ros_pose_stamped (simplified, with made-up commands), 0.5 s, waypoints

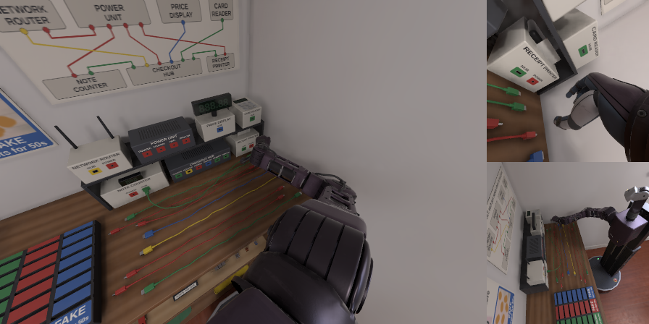R 394 -595 121, 5 -56 -83, 58 -66 48, 27, tips 12 12 104, 13 66 105, 5 36 63, -8 33 55, -18 33 50. Base. Head -52 45. Camera 100 -68 623, 44 -56 -71, -79 -61 0
pose: {position: {x: 0.3936, y: -0.5949, z: 0.1211}, orientation: {x: 0.907, y: 0.302, z: -0.065, w: 0.286}}
gripper: {position: 0.0272}
thumb: {thumb_x: 0.0125, thumb_y: 0.0117, thumb_z: 0.1041}
index: {index_x: 0.0126, index_y: 0.0665, index_z: 0.1054}
middle: {middle_x: 0.0053, middle_y: 0.0364, middle_z: 0.0625}
ring: {ring_x: -0.0080, ring_y: 0.0333, ring_z: 0.0554}
little: {little_x: -0.0177, little_y: 0.0329, little_z: 0.0498}
base: {forward: 0.0000, left: 0.0000, turn_left: 0.000}
head: {pan: -0.908, tilt: 0.784}

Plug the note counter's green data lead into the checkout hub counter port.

pose: {position: {x: 0.4526, y: -0.6013, z: 0.1158}, orientation: {x: 0.833, y: 0.446, z: -0.209, w: 0.254}}
gripper: {position: 0.0276}
thumb: {thumb_x: 0.0126, thumb_y: 0.0118, thumb_z: 0.1041}
index: {index_x: 0.0126, index_y: 0.0673, index_z: 0.1046}
middle: {middle_x: 0.0053, middle_y: 0.0364, middle_z: 0.0618}
ring: {ring_x: -0.0080, ring_y: 0.0333, ring_z: 0.0548}
little: {little_x: -0.0175, little_y: 0.0329, little_z: 0.0498}
base: {forward: -0.0001, left: -0.0001, turn_left: 0.000}
head: {pan: -0.906, tilt: 0.784}
